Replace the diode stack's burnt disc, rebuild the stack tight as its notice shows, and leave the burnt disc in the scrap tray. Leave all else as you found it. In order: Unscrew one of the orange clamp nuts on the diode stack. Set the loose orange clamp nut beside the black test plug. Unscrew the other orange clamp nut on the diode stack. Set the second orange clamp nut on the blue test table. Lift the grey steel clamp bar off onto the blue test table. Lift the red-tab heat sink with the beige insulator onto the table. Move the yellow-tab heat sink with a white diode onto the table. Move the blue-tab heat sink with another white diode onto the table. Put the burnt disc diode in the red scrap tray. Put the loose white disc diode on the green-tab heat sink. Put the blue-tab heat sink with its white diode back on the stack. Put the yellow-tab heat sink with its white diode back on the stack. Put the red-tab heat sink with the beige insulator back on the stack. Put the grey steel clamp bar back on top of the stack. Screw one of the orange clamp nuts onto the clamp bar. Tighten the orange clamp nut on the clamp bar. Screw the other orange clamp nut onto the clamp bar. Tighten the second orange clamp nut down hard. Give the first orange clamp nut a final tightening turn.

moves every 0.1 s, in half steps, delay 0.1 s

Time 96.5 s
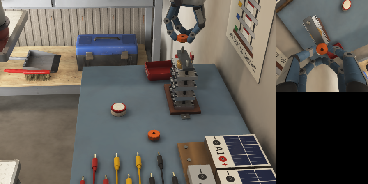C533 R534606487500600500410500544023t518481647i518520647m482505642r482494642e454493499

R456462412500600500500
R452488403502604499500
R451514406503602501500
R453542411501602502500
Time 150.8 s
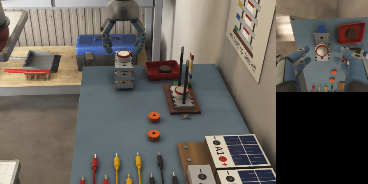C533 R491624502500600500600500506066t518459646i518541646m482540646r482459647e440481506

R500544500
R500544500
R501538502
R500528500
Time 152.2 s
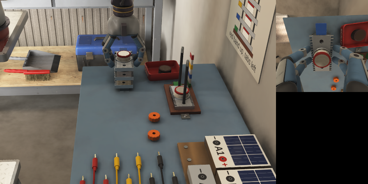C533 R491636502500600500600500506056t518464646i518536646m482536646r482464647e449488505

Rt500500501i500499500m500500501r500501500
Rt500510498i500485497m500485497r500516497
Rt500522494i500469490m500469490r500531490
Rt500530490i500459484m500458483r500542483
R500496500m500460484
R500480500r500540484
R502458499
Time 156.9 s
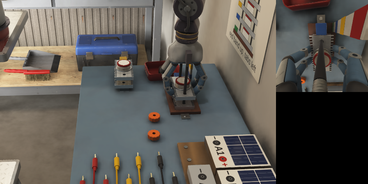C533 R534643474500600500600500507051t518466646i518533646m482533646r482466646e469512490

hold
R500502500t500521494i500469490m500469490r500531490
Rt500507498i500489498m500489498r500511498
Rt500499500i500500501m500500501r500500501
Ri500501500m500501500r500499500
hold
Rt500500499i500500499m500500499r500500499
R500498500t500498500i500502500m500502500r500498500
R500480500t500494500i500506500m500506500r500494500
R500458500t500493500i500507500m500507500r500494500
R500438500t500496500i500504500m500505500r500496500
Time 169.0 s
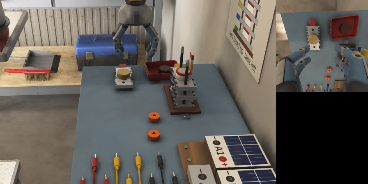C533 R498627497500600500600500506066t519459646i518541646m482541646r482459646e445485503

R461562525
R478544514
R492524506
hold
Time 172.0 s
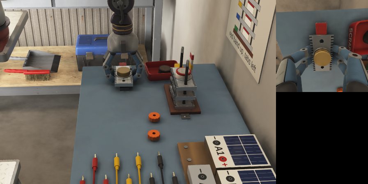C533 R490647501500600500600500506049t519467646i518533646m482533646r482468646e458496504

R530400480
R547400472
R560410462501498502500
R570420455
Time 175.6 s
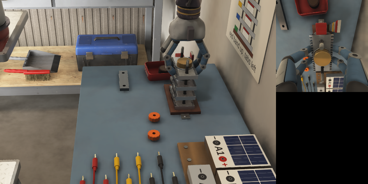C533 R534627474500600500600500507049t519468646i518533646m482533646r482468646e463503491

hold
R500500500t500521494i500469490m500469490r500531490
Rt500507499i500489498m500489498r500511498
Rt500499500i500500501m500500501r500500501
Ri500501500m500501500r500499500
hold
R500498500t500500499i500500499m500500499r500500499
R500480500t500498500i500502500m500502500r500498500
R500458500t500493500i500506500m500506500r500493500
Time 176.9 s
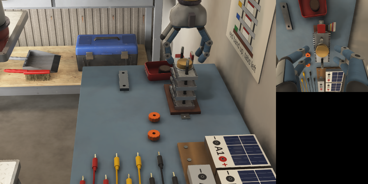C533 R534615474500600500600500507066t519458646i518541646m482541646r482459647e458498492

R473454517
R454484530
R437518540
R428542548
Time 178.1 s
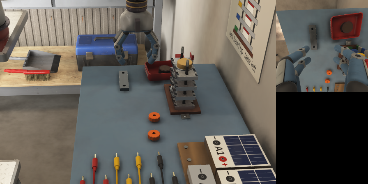C533 R499632496500600500600500506066t519459647i518541646m482541646r482459647e450488503

R462562524
R478544514
R492524506
hold
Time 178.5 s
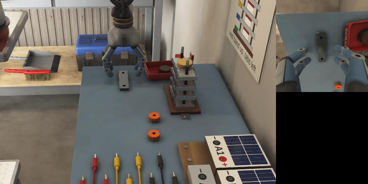C533 R491645502500600500600500506066t519459647i518541646m482541646r482459647e456494505

hold
hold
R500504500t500504500i500496500m500496500r500504500
R500508500t500507500i500493500m500493500r500507500
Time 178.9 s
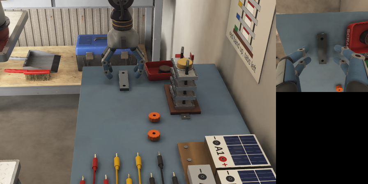C533 R490646502500600500600500506066t519459647i518541646m482541646r482459647e457494505

R501514497t500510500i500490500m500490500r500510500
R501514497t500503500i500497500m500497500r500503500
R502516499t500505499i500493499m500493499r500507499
R500514500t500502500i500499500m500499500r500501500
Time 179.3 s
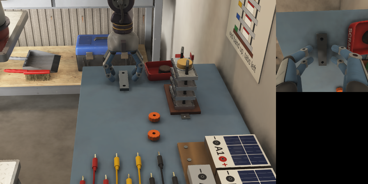C533 R490649502500600500600500506051t519467647i518534646m482533646r482467647e459496504

R500512500t500505500i500496500m500496500r500504500
R500508500t500501500i500499500m500499500r500501500
R500508500t500505499i500493499m500493499r500508499
R500508500t500501500i500498500m500498500r500502500
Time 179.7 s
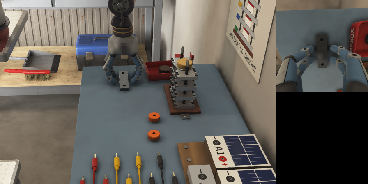C533 R491651502500600500600500506044t519471646i518530646m482530646r482470646e461498504

Rt500502500i500498500m500498500r500502500
Rt500499501i500501501m500501501r500498501
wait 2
R500502500t500502500i500499500m500499500r500501500
Rt500505500i500495500m500495500r500505500
hold
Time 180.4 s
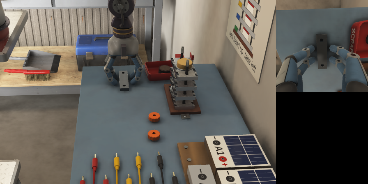C533 R491652502500600500600500506040t519473647i518528646m482528647r482473646e461499504

Rt500505500i500495500m500495500
Rt500505500i500495500m500495500r500504500
Rt500505500i500495500m500495500r500504500
Rt500505500i500495500m500495500r500504500
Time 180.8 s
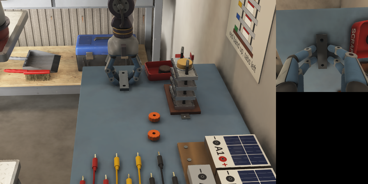C533 R490652502500600500600500507029t519478647i518523646m482523646r482478646e461499504

Rt500501500i500501500m500499500r500505500
Rt500505498i500494498m500494498r500505498
Rt500511496i500485495m500485495r500514495
Rt500517493i500476490m500476490r500522490
Rt500517493i500475489m500475489r500524490
R500498500t500517493r500523490
R500478500i500476490m500476490
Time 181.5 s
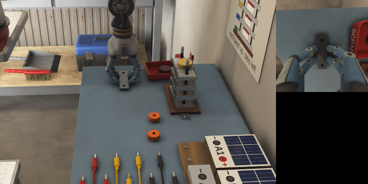C533 R491652502500600500600500507022t519481646i518520646m482520646r482481646e461499504

R504452498
R514422492
R526404484
R540400473
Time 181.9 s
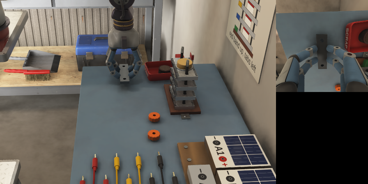C533 R492643501500600500600500507022t519481646i518520646m482519646r482481646e455493504

R552408465
R564418458
R571426454
R578436449
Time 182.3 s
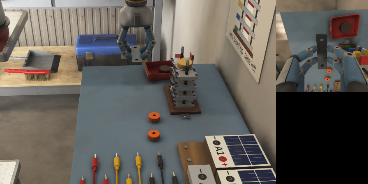C533 R502624494500600500600500507022t519481646i518520646m482519646r482481646e446485502

R582442447
R585450446
R585456446
R580468448
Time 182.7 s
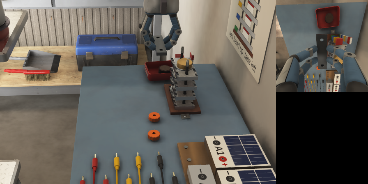C533 R519611483500600500600500506022t519481646i518520646m482519646r482481646e448487498

R568480456
R545500473
R522514486
hold
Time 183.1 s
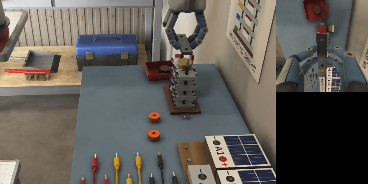C533 R533607475499600500600501506022t519481646i518520646m482519646r482481646e455494493

R502504499
hold
hold
R498506501499498498500
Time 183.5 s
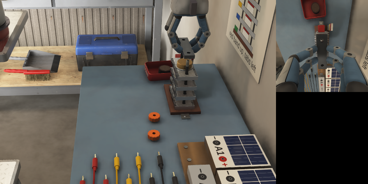C533 R534609474500600500600500506022t519481646i518520646m482519646r482481646e456496493

R498514501
R498520501500498500500
R500522500
R500522500
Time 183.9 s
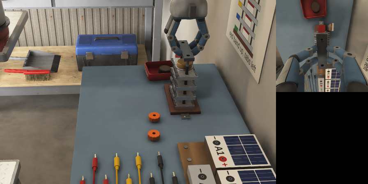C533 R534612474500600500600500508022t519481646i518520646m482519646r482481646e457496493

R500522500
R500522500
R500522500
hold
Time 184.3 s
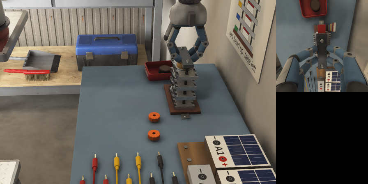C533 R534617474500600500600500508022t519481646i518520646m482519646r482481646e459498492

R500504500
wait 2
Rt500513495i500482493m500482493r500518493
Rt500504498i500494498m500494498r500506498
Rt500499500i500501500m500501500r500499500
hold
Rt500499500
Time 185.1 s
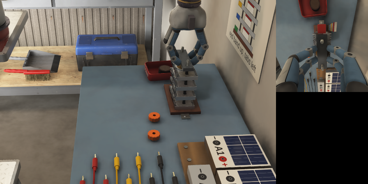C533 R534618474500600500600500508025t519480646i518521646m482521646r482480646e459499492

R500498500i500501500m500501500r500499500
R500482500t500497500i500502500m500502500r500497500
R499462498t500493500i500507500m500507500r500493500
R498446495i500506500m500506500
R493444490i500504500m500504500
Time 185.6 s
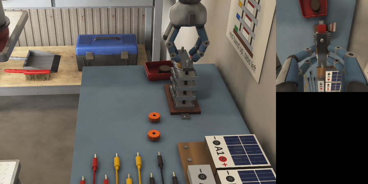C533 R533615474500600500600500508031t519476646i518524646m482524646r482477646e458497492

R479456472
R462476451
R450504435
R448528429
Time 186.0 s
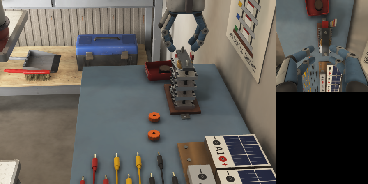C533 R529606468500600500600500508040t519472646i518528646m482528646r482472646e452492491

R449552431
R455568439
R464580450
R470588459
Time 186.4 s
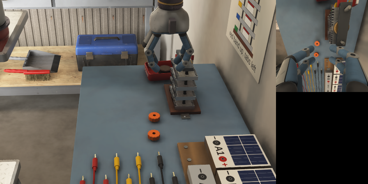C533 R519615454500600500600500508040t519472646i518528646m482528646r482472646e450493483

R478594471
R484594479500502500500
R491580489
R495562494
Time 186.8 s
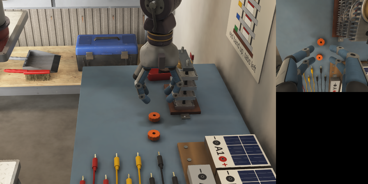C533 R514634448500600501600500507040t519472646i518528646m482528646r482472646e456502475

R499540498
R502524499
R500510500
hold
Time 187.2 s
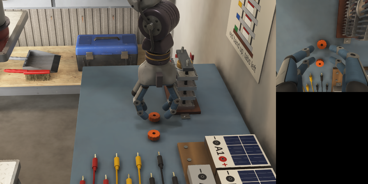C533 R513644447500600500600500507040t519472646i518528646m482528646r482472646e460508473

hold
hold
R501516502
R502532504
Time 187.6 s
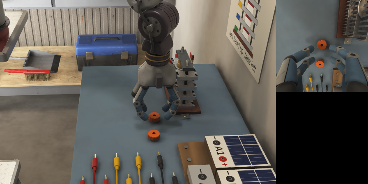C533 R513644447500600500600500507040t519472646i518528646m482528646r482472646e460508473

R501538502
R498528501
R498516501
hold
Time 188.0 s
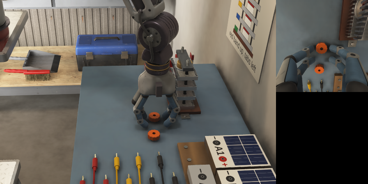C533 R513651447500600500600500507040t519472646i518528646m482528646r482472646e462512472

R500500500
hold
Rt500501500i500499500m500499500r500501500
Rt500505500i500495500m500495500r500504500
hold
Rt500504500m500495500r500504500
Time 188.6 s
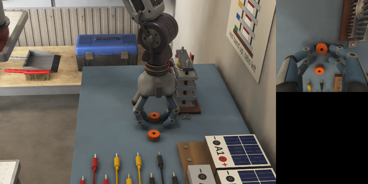C533 R513651447500600500600500507035t519475646i518525646m482525646r482474646e463512472

Rt500504500i500496500m500495500r500504500
Rt500504500i500496500m500496500r500504500
Rt500504500i500496500m500496500r500504500
Rt500499500i500501500m500496500r500504500
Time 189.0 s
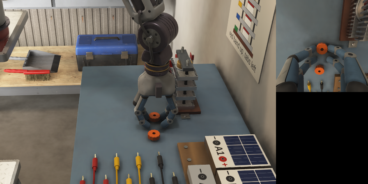C533 R513651447500600500600500507027t519479647i518522647m482520646r482479646e463512472

Rt500499500i500501500m500496500r500504500
Rm500496500r500504500
Rm500496500r500504500
Rm500496500r500504500
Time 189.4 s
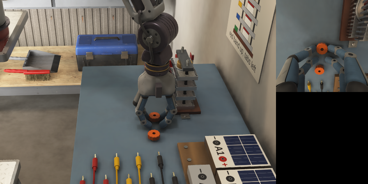C533 R513651447500600500600500507028t519478647i518523647m482516646r482483646e463512472

Rm500495500r500504500
Rm500495500r500504500
Rm500495500r500504500
Rm500495500r500504500
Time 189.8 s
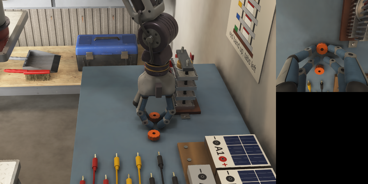C533 R513651447500600500600500507028t519478647i518523647m482510646r482488646e463512472

Rm500495500r500504500
Rm500496500r500504500
Rr500504500
Rr500505500
Rt500505499i500493498m500494497r500505498
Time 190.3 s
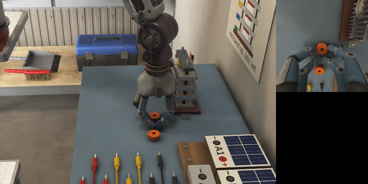C533 R513651447500600500600500507028t519478647i518523647m482506647r482492647e463512472

Rt500511496i500484495m500484492r500514493
Rt500501500i500499500m500498499r500502499
Rt500506498i500491497m500489495r500511495
Rt500513495i500482493m500481490r500520490
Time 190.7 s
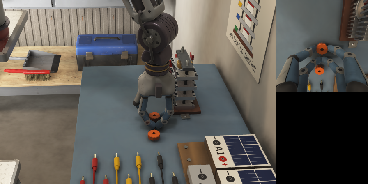C533 R513651447500600500600500507026t519480646i518521646m482505647r482493647e463512472

Rt500517493i500475490m500475486r500525486
R500496500i500476490
R500478500
R500458500i500477491
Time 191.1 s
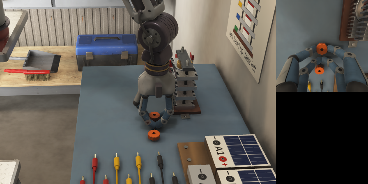C533 R513651447500600500600500507023t519481646i518520646m482504646r482494646e462512472

R500438500
R502426499500494500500
R501422502500466500500
R503424507498434501500
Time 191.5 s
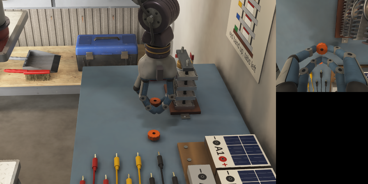C533 R513637447500600500599500511023t519481646i518520646m482504646r482494646e458505474

R509422520498408501500
R516422530500396500500
R524430542501390502500
R529438553498386501500
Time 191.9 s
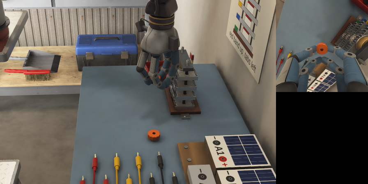C533 R516621452501600500571499570023t519481646i518520646m482504646r482494646e452496479

R533446562498386501500
R533454568500388500500
R537466571500388500500
R538472575500386500500
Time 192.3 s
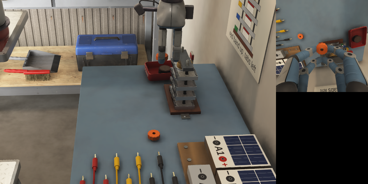C533 R523611465500600500498500600023t519481646i518520646m482504646r482494646e450491488

R541480576500386500500
R541486576500388500500
R536494569500398500500
R532500560500412500500
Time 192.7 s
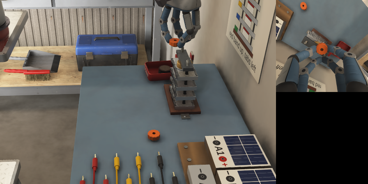C533 R531607481500600500426500567023t519481646i518520646m482504646r482494646e453492496

R521510541500438500500
R512518521500466500500
R503514507500486500500
hold
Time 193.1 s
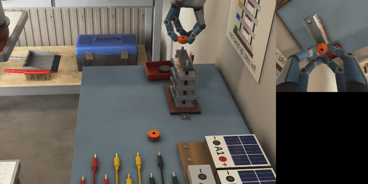C533 R535609488500600500406500534023t519481646i518520646m482504646r482494646e456494500

hold
hold
R500508500
R502514499
R500520500
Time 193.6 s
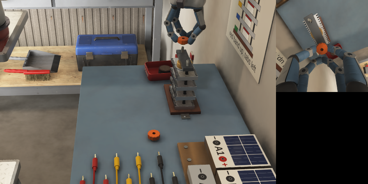C533 R535610488500600500406500534023t519481646i518520646m482504646r482494646e456494500

R500518500
R500520500
R500520500
hold
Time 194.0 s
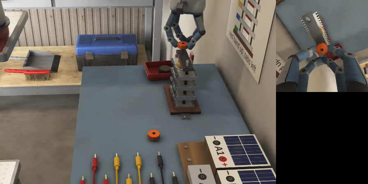C533 R535614488500600500406500534023t519481646i518520646m482504646r482494646e458496500

R500504500
hold
hold
R502502499500516500500
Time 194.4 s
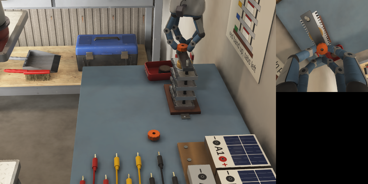C533 R535615488500600500406500534023t519481646i518520646m482504646r482494646e459497500

R505502498502536499500
R508504494502566499500
R511502491500592500500
R511502486500612500500
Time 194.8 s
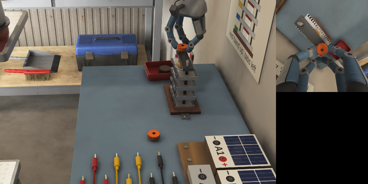C533 R536615487500600500422500563023t518481646i518520646m482504646r482494646e459497499

R510504482502622499500
R505502482502626499500
R502502481502626499500
R497504479500626500500
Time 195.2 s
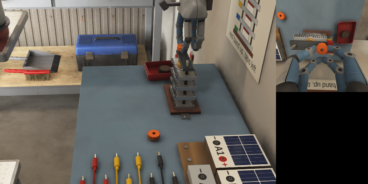C533 R537615484500600500497500600023t518481646i518520646m482504646r482494646e460499498

R494502481500626500500
R491502484502626499500
R487502486502626499500
R484502490502624499500
